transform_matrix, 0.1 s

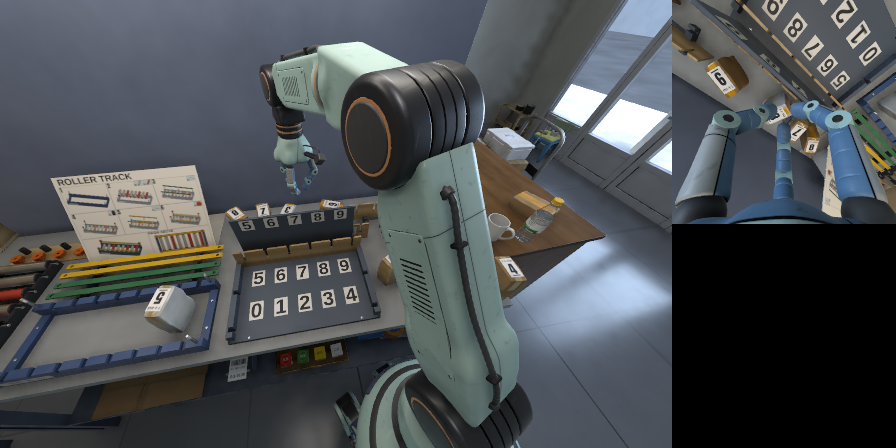R 529 5 1134, -4 2 -100, 15 99 1, 20, tips 0 -18 147, 16 9 147, -16 9 147. Base. Head -30 47. Camera 41 170 1528, 58 -34 -74, -51 -86 0
matrix: -0.988 0.153 -0.039 0.529 0.152 0.988 0.016 0.005 0.041 0.010 -0.999 1.134; gripper: 0.020; thumb: 0.000 -0.018 0.147; index: 0.016 0.009 0.147; middle: -0.016 0.009 0.147
base: 0.000 0.000 0.000
head: -0.531 0.828

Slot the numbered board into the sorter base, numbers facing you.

matrix: -0.998 -0.004 -0.061 0.537 -0.005 1.000 0.029 -0.003 0.061 0.030 -0.998 1.127; gripper: 0.019; thumb: 0.000 -0.018 0.146
head: -0.531 0.826
